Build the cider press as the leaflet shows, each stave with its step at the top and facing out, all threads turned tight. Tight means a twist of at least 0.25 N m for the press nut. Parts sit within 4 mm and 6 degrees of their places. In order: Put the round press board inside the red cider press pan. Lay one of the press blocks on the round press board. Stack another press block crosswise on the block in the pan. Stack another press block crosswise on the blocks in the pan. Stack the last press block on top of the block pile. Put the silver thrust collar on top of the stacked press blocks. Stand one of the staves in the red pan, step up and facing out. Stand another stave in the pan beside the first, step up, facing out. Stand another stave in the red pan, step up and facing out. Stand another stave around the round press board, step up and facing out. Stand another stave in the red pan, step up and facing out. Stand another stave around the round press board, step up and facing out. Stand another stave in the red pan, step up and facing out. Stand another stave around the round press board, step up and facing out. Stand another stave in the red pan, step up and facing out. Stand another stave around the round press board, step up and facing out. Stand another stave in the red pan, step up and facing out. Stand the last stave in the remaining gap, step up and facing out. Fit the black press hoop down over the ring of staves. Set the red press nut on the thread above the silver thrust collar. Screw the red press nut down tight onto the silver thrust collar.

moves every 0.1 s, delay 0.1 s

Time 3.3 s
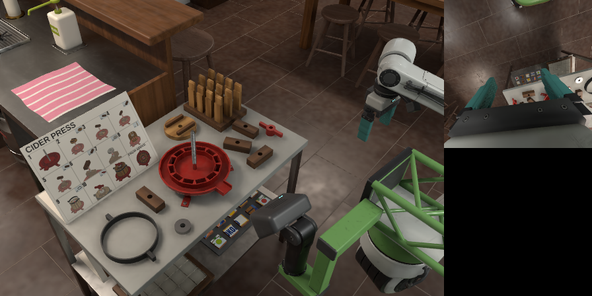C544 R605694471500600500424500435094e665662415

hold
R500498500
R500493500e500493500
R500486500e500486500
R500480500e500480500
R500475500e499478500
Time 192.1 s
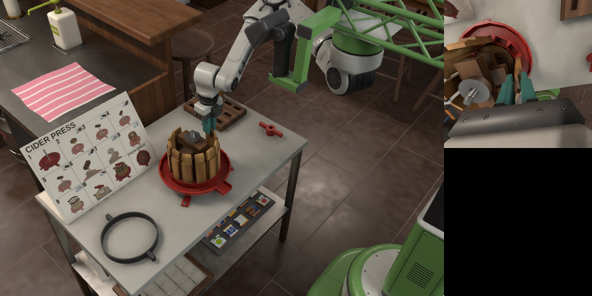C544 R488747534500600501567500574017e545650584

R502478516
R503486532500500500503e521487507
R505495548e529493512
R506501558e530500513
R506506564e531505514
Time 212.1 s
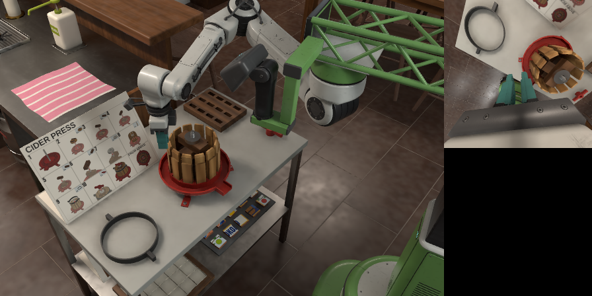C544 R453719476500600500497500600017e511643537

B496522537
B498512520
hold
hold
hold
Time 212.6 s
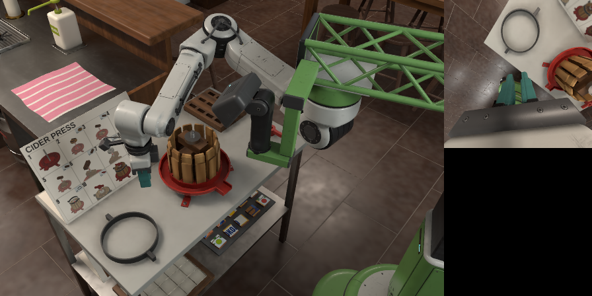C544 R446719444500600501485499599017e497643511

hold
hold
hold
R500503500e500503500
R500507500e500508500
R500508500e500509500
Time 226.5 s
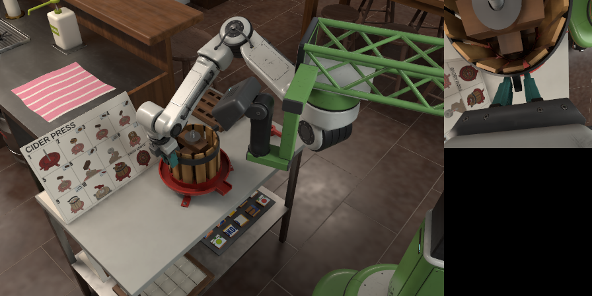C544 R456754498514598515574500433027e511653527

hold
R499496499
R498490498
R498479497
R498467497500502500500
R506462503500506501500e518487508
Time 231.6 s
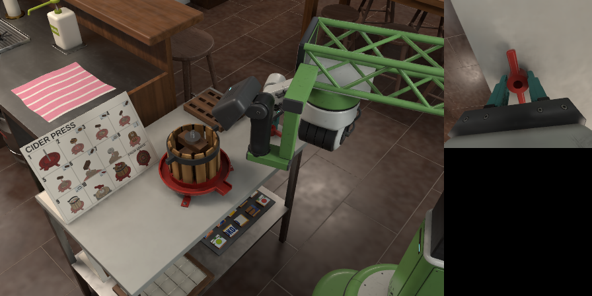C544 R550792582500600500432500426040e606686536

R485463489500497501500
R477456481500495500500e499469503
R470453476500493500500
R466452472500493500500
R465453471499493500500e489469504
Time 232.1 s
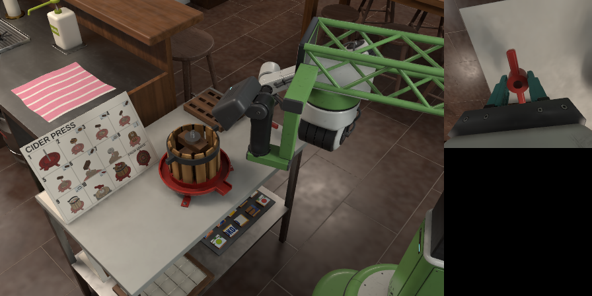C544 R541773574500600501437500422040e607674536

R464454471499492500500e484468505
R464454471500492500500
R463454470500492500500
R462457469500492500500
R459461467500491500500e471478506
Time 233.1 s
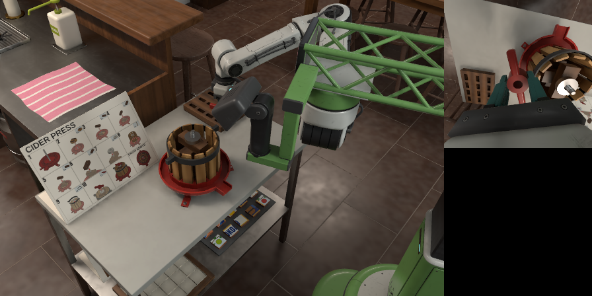C544 R499733539500600500464500407040e582649542

R455495463500490501500
R460497467500492500500
R470499475500494500500
R480499483500495500500
R489498491
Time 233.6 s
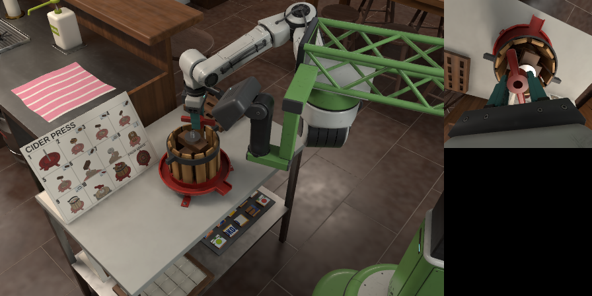C544 R477731521500600500480501402040e557649543

R494498495
R498498498
R499498499500499501500
R500499500
hold
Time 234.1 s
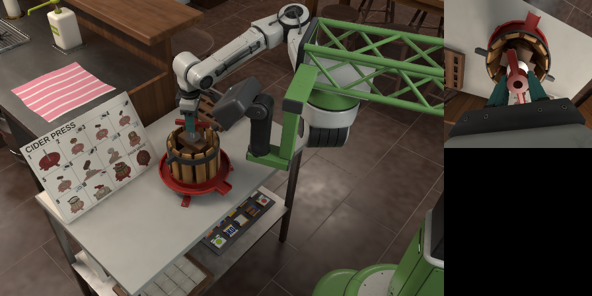C544 R474731518500600500483500402040e554650543

hold
hold
R500502500500500499500
R499507501e495502500
R499510501e495503500
R500509500
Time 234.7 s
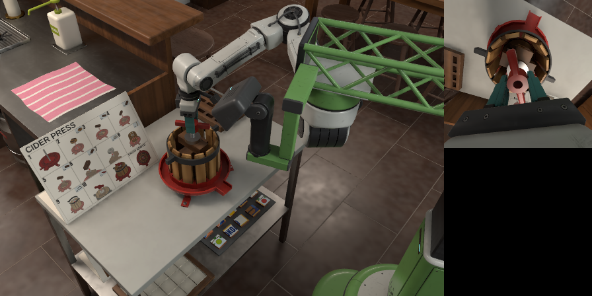C544 R474732518500600500483500401040e553651543

R500507499
R500504499499501500500
R500501499499505500500
R501500499500512500500
R500500499500524500500
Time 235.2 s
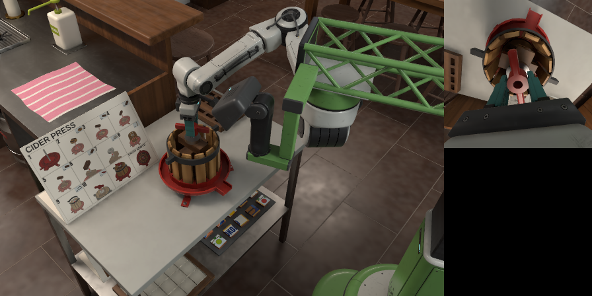C544 R474736519500600500480500402040e552653543

R500500499500535500500e498497499
R500501499500545500500
R500501499500552500500e498494498
R500501499500555500500
R500501499500556500500e498494498
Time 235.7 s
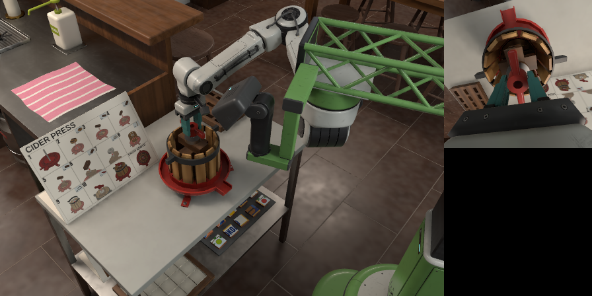C544 R474736519500600500423500436040e552651543

R500501499500556500500
R499501499500555500500e497494498
R499501499500549500500
R499501499500541500500
R499501500500530500500e499496499
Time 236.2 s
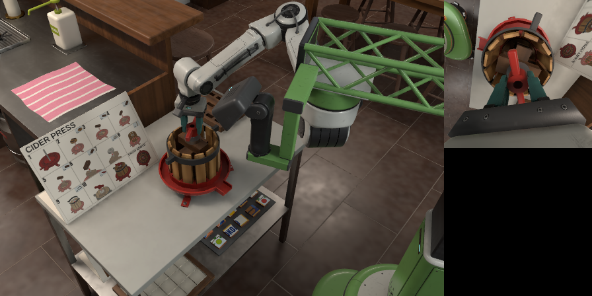C544 R474736519500600500404500528040e552648542

R499501500500519500500
R499501500500509500500
hold
hold
R500499500
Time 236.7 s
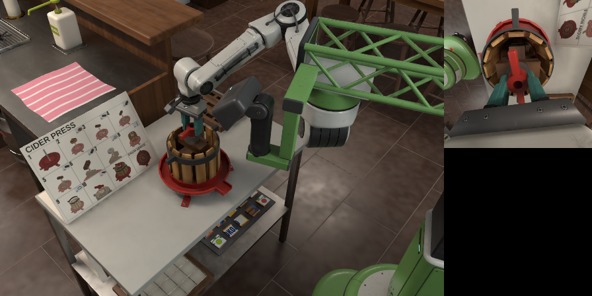C544 R474736519500600500417500556040e551647542

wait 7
R500498500500500500510
R500500500500500500507
hold
hold
hold
hold
hold
R500496499
R499491499
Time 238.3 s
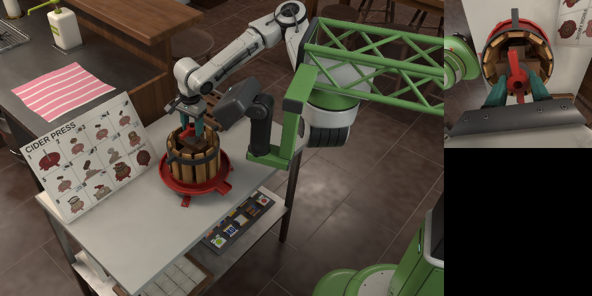C544 R474736519500600500417500556047e551647542

R500485499
R502481498500500500460
R508483493500500500460
R515491487500500499460e512502502
R520498484e516509505
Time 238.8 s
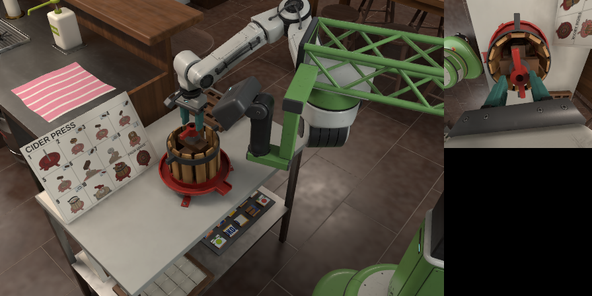C544 R474730518499600500417500556047e554643541

R520500483500500500461
R514505486
R505512491
R499516496
R497515497
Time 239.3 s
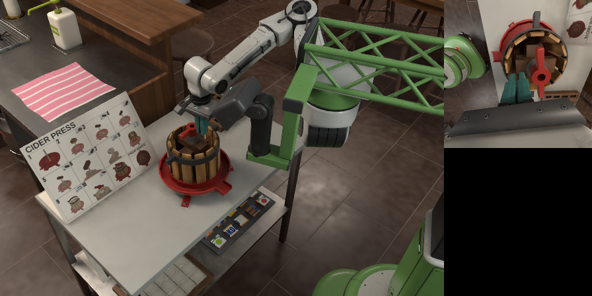C544 R483731510500600500417500556003e558646542

R496510497
R494504497
R489501494
R482500491
R472500495
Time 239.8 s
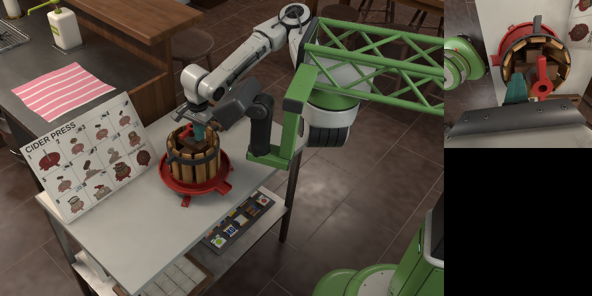C544 R479735508500600500417500556000e554650543

R463500502e468504495
R463500517e474503495
R470500534
R488500546
R507500548
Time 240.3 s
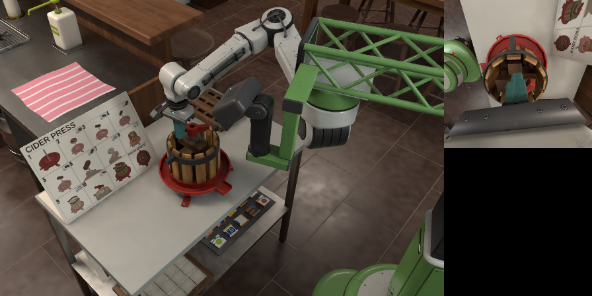C544 R463736514500600500417500556000e541653541

R527500539
R542500525e543493505
R547500505e543488502
R545500484
R534501467
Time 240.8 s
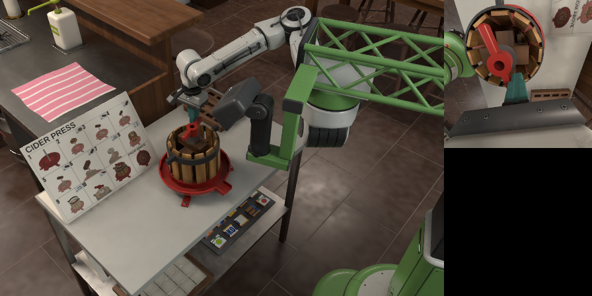C544 R477736530500600500417500556000e558652544

R518500455
R496500453
R477500457e460500498
R462501472e452502496
R453500490e453506494
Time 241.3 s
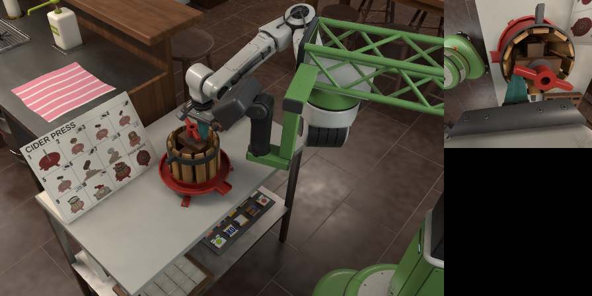C544 R482736509500600500417500556000e556650543

R455500512e465509495
R463500530e479509497
R480500543e498507501
R499501548e513504504
R520500543
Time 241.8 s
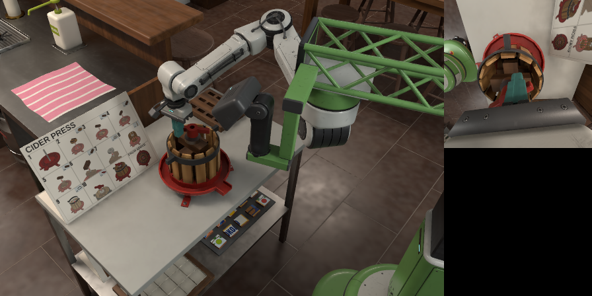C544 R462737517500600500417501556000e541654541

R537500532
R546500512
R548500492e542491501
R539500473e530490499
R525500458e510492498
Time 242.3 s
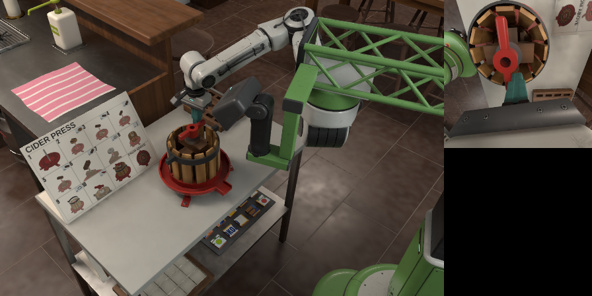C544 R480737528500600500417500556000e561652544

R504500452e488496499
R484501454e467501499
R467501467e454505497
R455501483e451507495
R453500504e461508495
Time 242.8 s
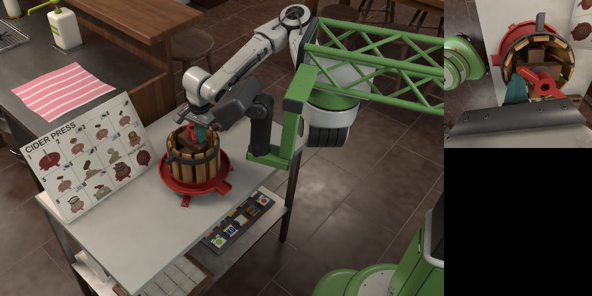C544 R481737508500600500417500556000e553651543

R458500524e473509496
R474500539e492509500
R492500547e508505503
R513500546e525502506
R531500538e538498507
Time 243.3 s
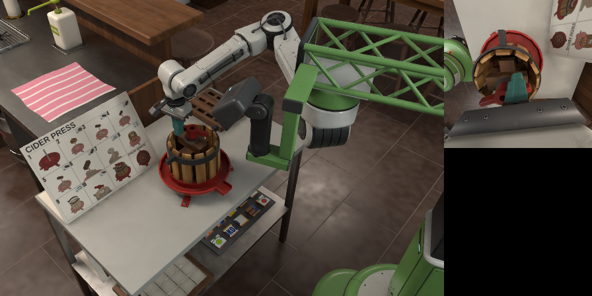C544 R462738518500600500417501556000e542655542

R543500520e544493505
R548500500e544490502
R543500479
R532500463
R511500453
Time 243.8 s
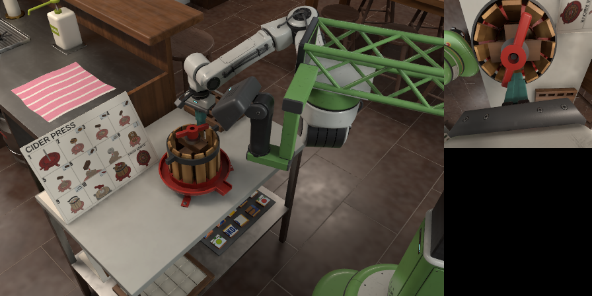C544 R483738527500600500417500556000e563652544

R491500452e473499499
R472501461e458502498
R458501476e450505495
R453500497e458507495
R455500517e468508495
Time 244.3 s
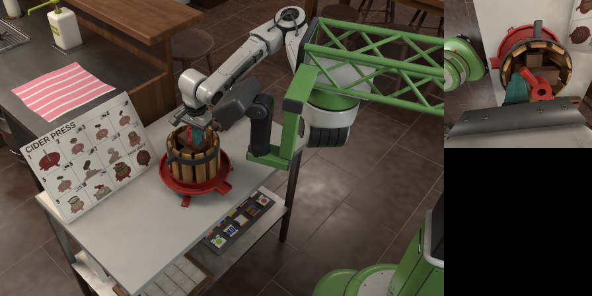C544 R479738507500600500417500556000e549652543

R468500534
R484500545
R506500547
R525501542e534499507
R538500527e541495506
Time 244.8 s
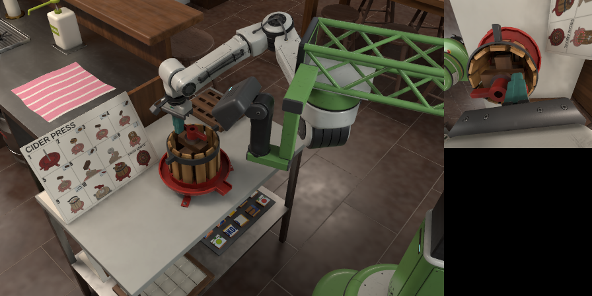C544 R463738523500600499417500556000e544656543

R543500507e540491503
R538500491
R527500484
R515500484
R508500487
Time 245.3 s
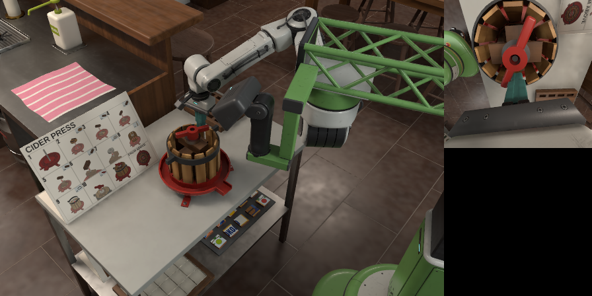C544 R481739528500600500417500556000e562653544

R504500493
R501500497
hold
hold
R500499499
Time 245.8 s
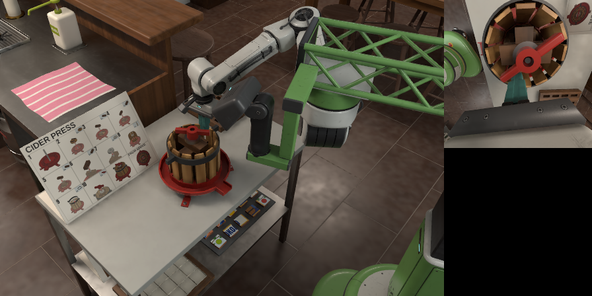C544 R484739523500600500417500556000e563653544

R501499497
R501499496
R502500496
R502500495
R502500494
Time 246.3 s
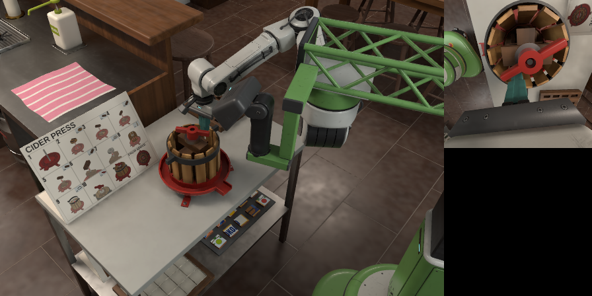C544 R484739522500600500417500556000e563653544

R501500494
R501500494
R501500494
R502500493
R502500492
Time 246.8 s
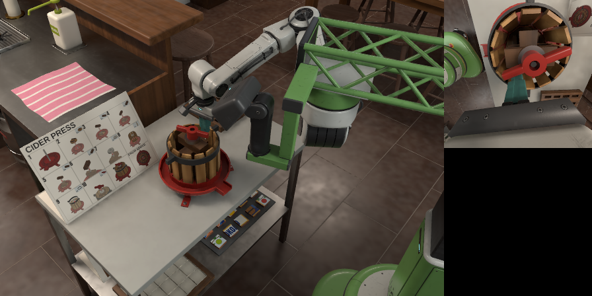C544 R485739520500600501417500556000e563653544

R501500501
hold
R500499501500500500500
hold
hold
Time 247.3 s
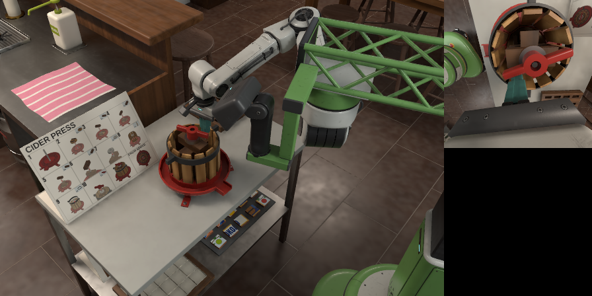C544 R485739520500600500417500556000e563653544

hold
R500496503499500500500
R499490506
R499479505
R498469501
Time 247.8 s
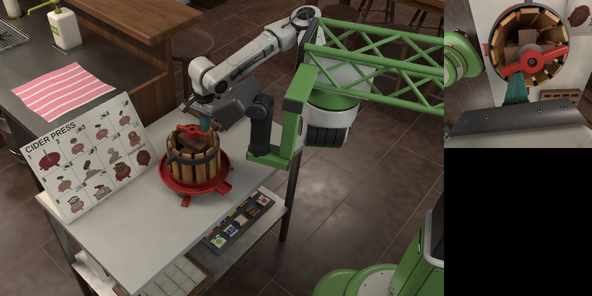C544 R485736521500600499417500556000e564652544

R493462493
R488460484500500499540e489474492
R485461479500500499540e484477492
R484463478500500500540e484493497
R487471482500500500540e487500499
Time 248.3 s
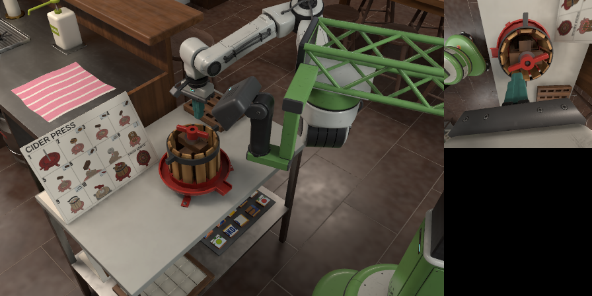C544 R479716515500600500417500556000e561641541

R491479487500500500540
R495487492500500500540
R497493497500500500540
R499498499499500500540
R500499499499500500540
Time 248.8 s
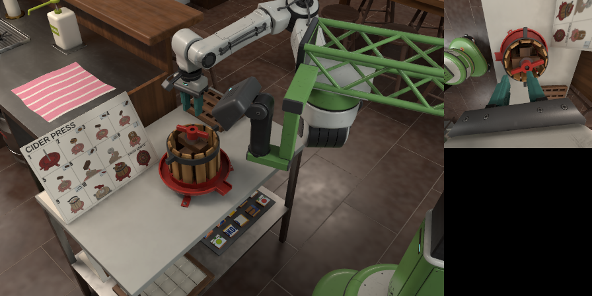C544 R476708510500600500417500556041e556639540

R500500500500500500540
R500500500500500500540
hold
hold
hold
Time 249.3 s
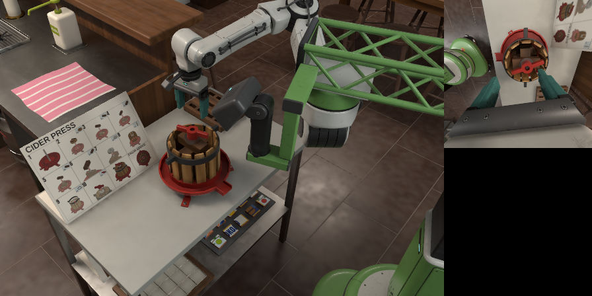C544 R476708510500600499417501556086e556639540

hold
hold
hold
R500500501
hold
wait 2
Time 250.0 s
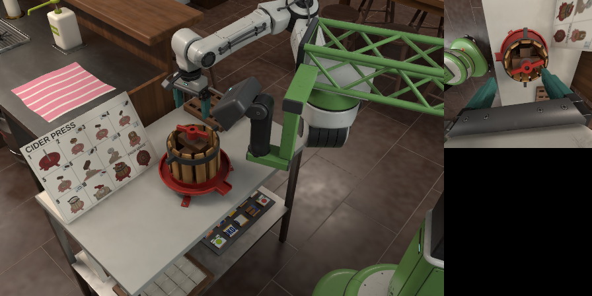C544 R476708510500600499417501556094e556640540

hold
hold
hold
hold
hold
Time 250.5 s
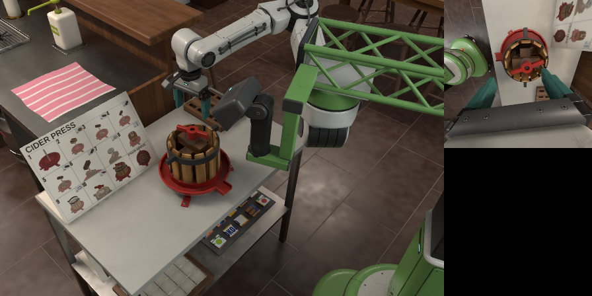C544 R476708510500600499417501556094e556640540

hold
